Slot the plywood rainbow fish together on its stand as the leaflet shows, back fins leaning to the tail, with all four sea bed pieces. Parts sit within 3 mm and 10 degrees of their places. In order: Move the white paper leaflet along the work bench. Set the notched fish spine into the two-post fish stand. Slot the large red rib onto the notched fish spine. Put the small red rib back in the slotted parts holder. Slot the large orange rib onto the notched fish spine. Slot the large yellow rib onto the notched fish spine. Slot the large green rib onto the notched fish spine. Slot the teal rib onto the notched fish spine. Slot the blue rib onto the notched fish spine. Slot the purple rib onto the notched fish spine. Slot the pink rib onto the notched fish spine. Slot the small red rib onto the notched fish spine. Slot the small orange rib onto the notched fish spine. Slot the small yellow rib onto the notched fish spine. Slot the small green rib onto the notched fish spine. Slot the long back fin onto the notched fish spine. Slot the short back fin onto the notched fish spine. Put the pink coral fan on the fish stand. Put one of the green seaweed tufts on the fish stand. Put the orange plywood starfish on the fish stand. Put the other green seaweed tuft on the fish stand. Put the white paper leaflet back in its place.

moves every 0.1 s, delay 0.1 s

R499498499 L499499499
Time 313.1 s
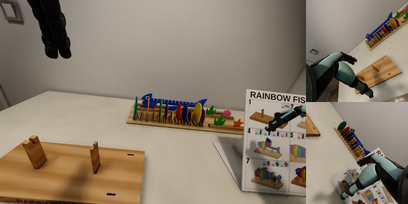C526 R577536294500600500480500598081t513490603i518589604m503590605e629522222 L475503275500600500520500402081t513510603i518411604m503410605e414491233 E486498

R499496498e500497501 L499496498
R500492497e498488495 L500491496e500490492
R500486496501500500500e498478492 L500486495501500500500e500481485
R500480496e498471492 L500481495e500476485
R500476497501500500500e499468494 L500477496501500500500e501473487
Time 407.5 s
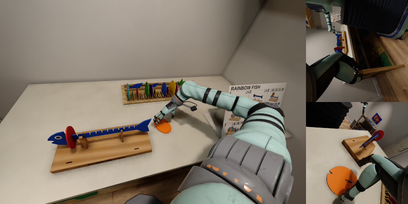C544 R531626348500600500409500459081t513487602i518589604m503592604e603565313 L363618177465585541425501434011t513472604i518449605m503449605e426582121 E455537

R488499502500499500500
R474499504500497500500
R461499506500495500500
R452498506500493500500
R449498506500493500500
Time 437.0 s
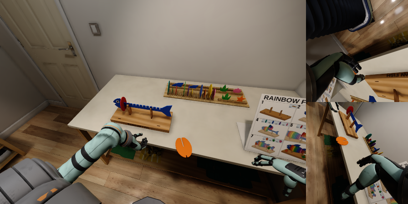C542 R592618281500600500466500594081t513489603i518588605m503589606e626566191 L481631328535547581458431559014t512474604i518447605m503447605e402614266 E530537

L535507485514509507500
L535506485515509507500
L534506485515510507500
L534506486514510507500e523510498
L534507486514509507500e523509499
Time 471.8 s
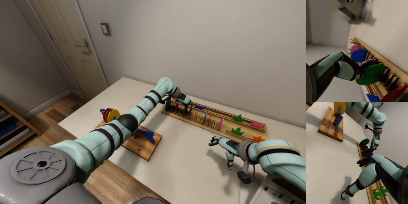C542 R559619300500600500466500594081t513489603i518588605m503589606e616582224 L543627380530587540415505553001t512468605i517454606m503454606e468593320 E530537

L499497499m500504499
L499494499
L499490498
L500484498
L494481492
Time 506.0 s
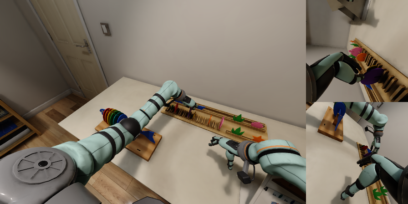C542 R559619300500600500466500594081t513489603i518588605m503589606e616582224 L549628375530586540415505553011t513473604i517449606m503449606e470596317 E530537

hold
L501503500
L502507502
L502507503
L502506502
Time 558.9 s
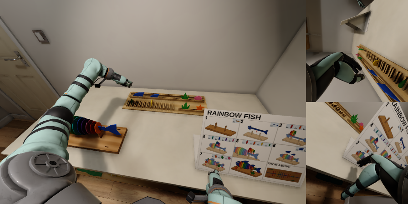C542 R547641279500600500551500586081t513489603i518588605m503589606e578623203 L455600399521584551405505531011t512473604i518449605m503449605e409578318 E530537

B503496463
B502497471
B501498481
B501499490
hold
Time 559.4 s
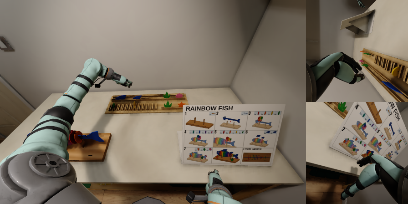C542 R546641279500600500551500586081t513489603i518588605m503589606e578623203 L455600399521584551405505531011t512473604i518449605m503449605e409578318 E530537

hold
hold
hold
hold
L501512499500499500500
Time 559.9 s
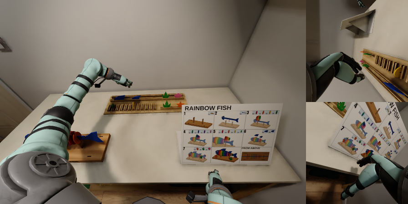C542 R547641279500600500551500586081t513489603i518588605m503589606e578623203 L455600400521584551405505531011t512473604i518449605m503449605e409578318 E530537

L502527500500497500500
L503539500499491501500
L503547500498486501500
L502551499497485500500
L502549498498486501500
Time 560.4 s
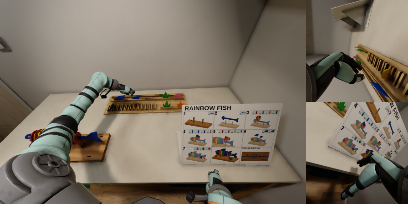C542 R547641279500600500551500586081t513489603i518588605m503589606e578623203 L456621400513585551401506516011t512473604i518449605m503449605e411587315 E530537

L501539498499491501500
L501527498
L501514498
hold
L500498499
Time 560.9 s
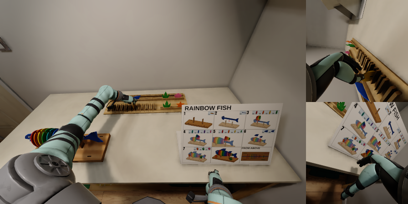C542 R547641279500600500551500586081t513489603i518588605m503589606e578623203 L456637400507586550400505505011t512473604i518449605m503449605e414595311 E530537

hold
L500498499
L501502502500499500500
L501506504
L501507504
L501506504
L501503502
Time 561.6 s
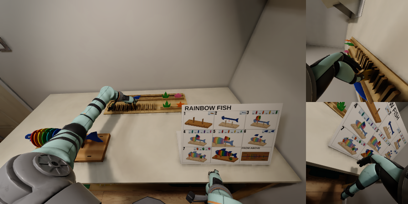C542 R547641279500600500551500586081t513489603i518588605m503589606e578623204 L456640402507586550400505504011t512473604i518449605m503449605e417596313 E530537

hold
hold
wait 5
Lt500495500i500505500m500506500
hold
Lt500495500i500505500m500506500
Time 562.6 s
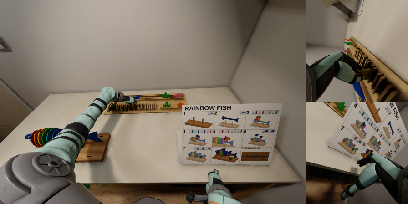C542 R547641279500600500551500586081t513489603i518588605m503589606e578623203 L457641403507586550400505504010t512472605i518450605m503450606e419596313 E530537

Lt500495500i500505500m500506500
Lt500498499i500502499m500501499
Lt501496498i499502498m500501498
Li499501499
Lt501494498i500503499m500503499
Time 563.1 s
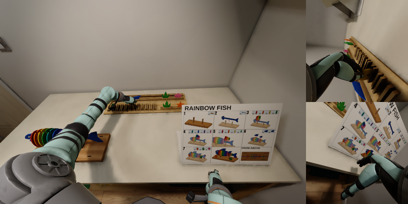C542 R547641279500600500551500586081t513489603i518588605m503589606e578623204 L457641403507586550400505504001t512469605i518455605m503455605e419596313 E530537

L500496499
L500493499
L501489498
L501484498
L504479492500498500500
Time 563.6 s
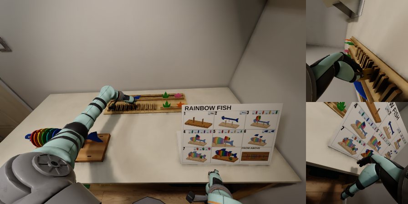C542 R547641279500600500551500586081t513489603i518588605m503589606e578623203 L457639403507586550400505504001t513468604i518455605m503455605e418595313 E530537

L510476481500495500500
L516474471500492500500
L519471465500489500500
L521470462500487499500
L521471463499486499500
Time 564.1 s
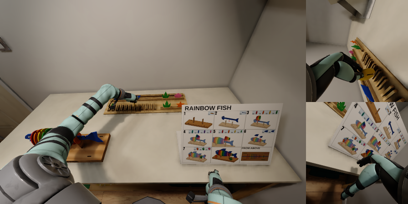C542 R547641279500600500551500586081t513489603i518588605m503589606e578623203 L463626392500586551400504492000t513468604i518455605m503455605e406593306 E530537

L518474469499489499500
L514480476500494499500e496500496
L508488485500498500500
L503494493t499495499
L501497498500500500500
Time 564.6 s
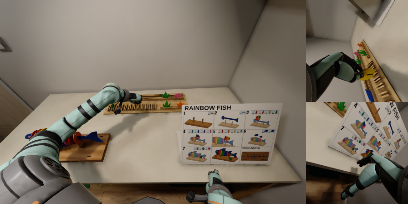C542 R547641279500600500551500586081t513489603i518588605m503589606e578623204 L470615377492586550403505476000t513468604i518455605m503455605e400591302 E530537

hold
hold
B499501499
B495504496
B489509493
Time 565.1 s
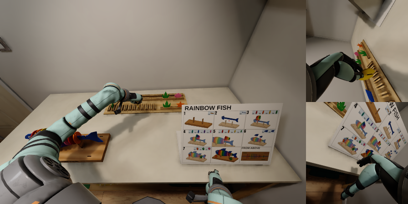C542 R547641279500600500551500586081t513489603i518588605m503589606e578623204 L471615377492586550403505476001t512468605i518455605m503455605e399591302 E530537

B484514490
B479518486
B474523482
B469527479
B465531477
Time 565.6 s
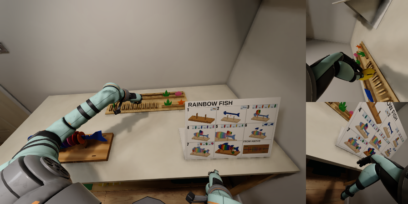C542 R546641279500600500551500586081t513489603i518588605m503589606e577623203 L470615377492586550403505476001t512468605i518455605m503455605e399591302 E530537

B461534474
B457537471
B454540469
B452543468
B450545467
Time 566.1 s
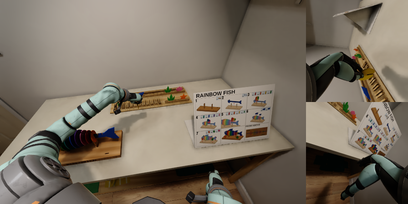C542 R546641279500600500551500586081t513489603i518588605m503589606e578623204 L470615377492586550403505476001t512468605i518455605m503455605e399591302 E530537

B449546465
B448547464
B448547465
B448547465
B448546465
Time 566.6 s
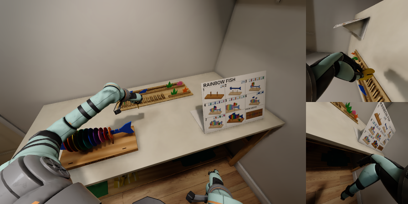C542 R547641279500600500551500586081t513489603i518588605m503589606e578623204 L471615377492586550403505476001t512468605i518455605m503455605e400591303 E530537

B449545466
B451544467
B454542468
B457538471
B460535473
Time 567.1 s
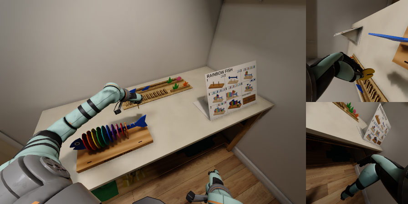C542 R547641280500600500551500586081t513489603i518588605m503589606e579623204 L471615378492586550403505476001t512468605i518455605m503455605e400591303 E530537

B464532476
B468529478
B472524481
B477520485
B482515488
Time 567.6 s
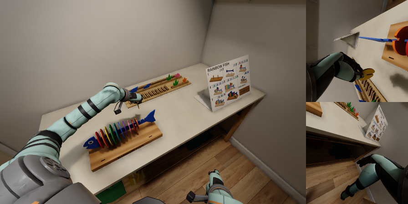C542 R547641280500600500551500586081t513489603i518588605m503589606e579623204 L471615377492586550403505476001t512468605i518455605m503455605e401591303 E530537

B487511492
Lt501494498 B493506495
hold
hold
hold
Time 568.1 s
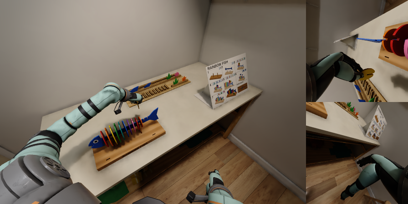C542 R547641280500600500551500586081t513489603i518588605m503589606e580623204 L471615377492586550403505476000t513468605i518455605m503455605e401591303 E530537

hold
hold
hold
hold
hold
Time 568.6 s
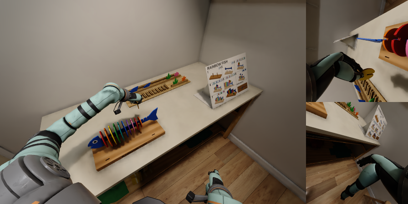C542 R547641279500600500551500586081t513489603i518588605m503589606e578623204 L471615377492586550403505476000t513468604i518455605m503455605e400591302 E530537

L505494489500498500500
L510489478500496501500
L515485468499492502500
L518483461499488503500e506503504
L520482459499486503500
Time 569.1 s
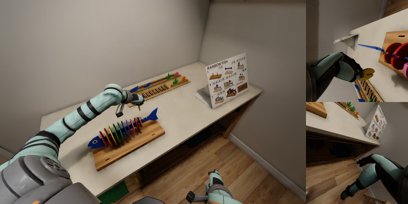C542 R547641279500600500551500586081t513489603i518588605m503589606e578623204 L474611369487586549405503469000t513468604i518455605m503455605e399591302 E530537

L519484461499487502500
L513495472499491502500
L507504484499496501500
L503504492
L501501496
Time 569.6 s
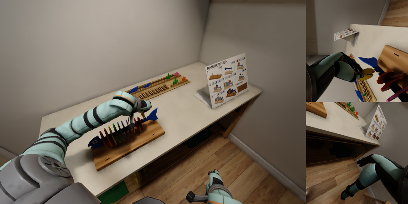C542 R547641279500600500551500586081t513489603i518588605m503589606e578623204 L481608352475586544413500451000t513468604i518455605m503455605e405593306 E530537

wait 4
L500499499
hold
L500499499
hold
L500498499
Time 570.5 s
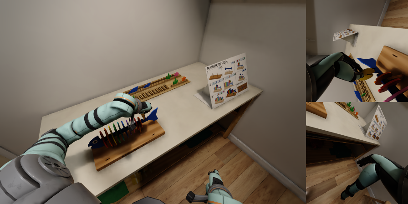C542 R547641279500600500551500586081t513489603i518588605m503589606e578623204 L482609352475586544412499452000t513468604i518455605m503455605e405594306 E530537

hold
L499500499501501500500t499495498i499504499
L498504500502503499500
L498506500502504499500
L498507500502503500500
L499510499501502500500
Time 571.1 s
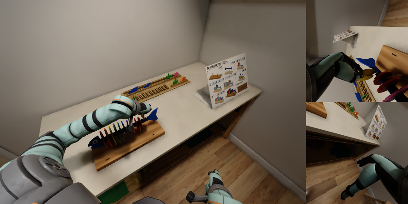C542 R547641279500600500551500586081t513489603i518588605m503589606e578623204 L481611352478586547411501455000t512468604i518455605m503455605e403594303 E530537

L500514499
L500516499
L501515499
L500513499
L500511499t502494499
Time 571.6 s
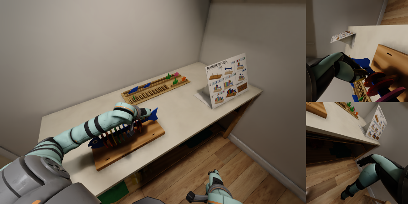C542 R547641280500600500551500586081t513489603i518588605m503589606e578623204 L481619353478585547410501457000t511468604i518455605m503455605e402597299 E530537

L500507499
L500502498
hold
hold
hold
